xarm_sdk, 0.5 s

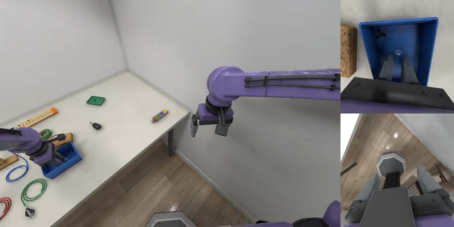R 392 -162 1037, 0 0 -100, 0 -100 0, 94. L 433 510 798, 2 -4 -100, -90 -43 0, 24. Base. Camera 129 -6 1442, 66 -5 -75, -8 -100 0
right.set_servo_cartesian([392.3, -161.7, 1037.1, -179.9, -0.1, 0.1])
right.set_gripper_position(850)
left.set_servo_cartesian([432.6, 509.6, 798.0, 179.8, -2.7, -64.6])
left.set_gripper_position(214)
base.move(0.0, 0.0, 0.0)

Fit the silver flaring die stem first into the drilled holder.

left.set_servo_cartesian([437.9, 500.0, 799.7, 179.9, 1.9, -61.2])
base.move(0.3, 0.0, 0.0)
